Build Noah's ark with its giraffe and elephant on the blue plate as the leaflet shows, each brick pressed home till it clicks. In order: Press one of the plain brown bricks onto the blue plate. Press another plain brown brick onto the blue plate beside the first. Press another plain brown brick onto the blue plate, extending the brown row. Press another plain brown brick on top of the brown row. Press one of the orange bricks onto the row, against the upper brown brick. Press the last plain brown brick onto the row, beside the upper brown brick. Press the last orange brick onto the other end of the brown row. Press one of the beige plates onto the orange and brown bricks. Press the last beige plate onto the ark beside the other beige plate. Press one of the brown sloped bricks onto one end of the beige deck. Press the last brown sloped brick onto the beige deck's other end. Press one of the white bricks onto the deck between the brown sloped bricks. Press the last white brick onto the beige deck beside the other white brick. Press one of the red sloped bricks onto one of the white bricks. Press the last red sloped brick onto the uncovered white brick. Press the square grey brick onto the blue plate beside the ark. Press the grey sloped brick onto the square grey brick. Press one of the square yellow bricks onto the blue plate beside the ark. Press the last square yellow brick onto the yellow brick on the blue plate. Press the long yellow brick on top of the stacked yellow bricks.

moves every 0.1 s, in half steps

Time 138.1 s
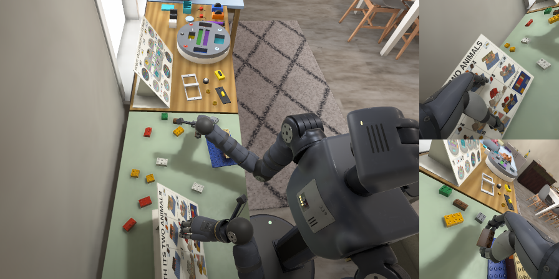C555 R509770442493600501507500600042t515518624i523576626m506576625r490542556l478542551e579754387 L514737316500600500594500467096t515512623i521394624m504394625r487393622l472396602e566732246

R526488506500444500500e584498552
R526490506500444500500e598486580
R526490506498444501500e601472590
R525490505498446501500e592466574
R525492505498446501500
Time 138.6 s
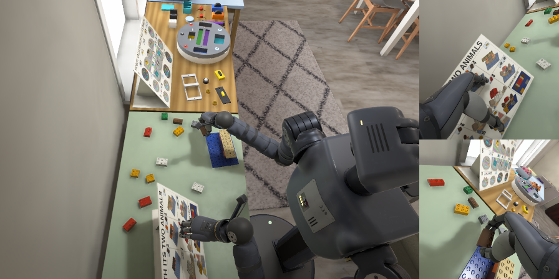C555 R516767444494600497457500590042t515518624i523576626m506576625r490543556l478542551e603749405 L514737317500600500594500467096t515512623i521394624m504394625r487393622l472396602e566732246

R527492503500444500500
R527492503500444500500
R525492505498444501500
R526492506498446501500
R526494506498446501500e552454539
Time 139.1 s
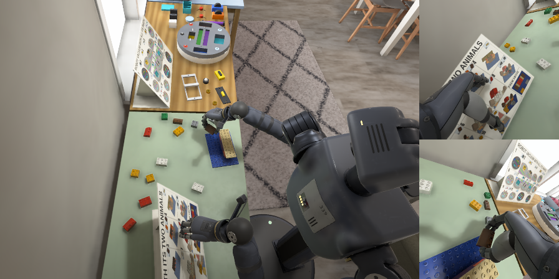C555 R523765445496600494421500561042t515518624i523576626m506576625r490543556l478542551e621738416 L514737316500600500594500467096t515512623i521394624m504394625r487393622l472396602e566732246

R527494503500444500500e541456536
R527494503500444500500e535452538
R527494503500444500500e531448539
R528496505498444501500e523450539
R528498505497446500500e516456534
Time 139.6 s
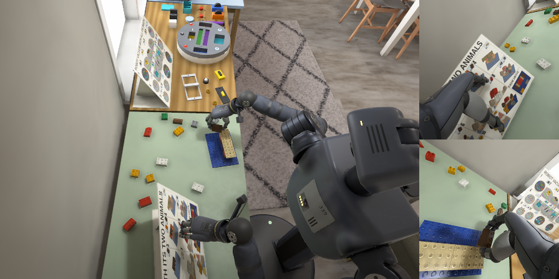C555 R531764446500600493400500508042t515518624i523576626m506576625r490543556l478542551e630725427 L514737316500600500594500467096t515512623i521394624m504394625r487393622l472396602e566732247

R534502505499450498500e513472518
R541508504500458500500e508498493
R534518503500476500500e507512481
R520524501500492500500
R508518501
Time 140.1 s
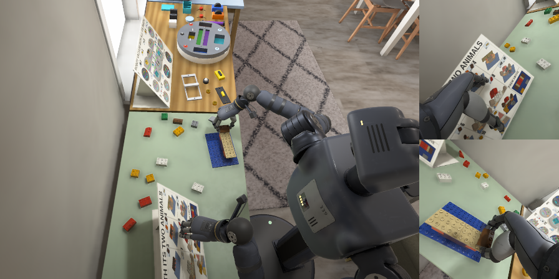C555 R539767447502600493402500479042t515518624i523576626m506576625r490543556l478542551e632723426 L514737316500600500594500467096t515512623i521394624m504394625r487393622l472396602e566732246

hold
hold
hold
R500502500500498500500
R501504502
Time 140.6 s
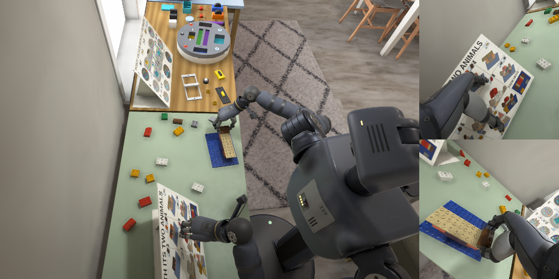C555 R539768447502600493402500478042t515518624i523576626m506576625r490543556l478542551e632724426 L514737316500600500594500467096t515512623i521394624m504394625r487393622l472396602e566732246

R501506502
R500508500
R500506500
R500506500
hold
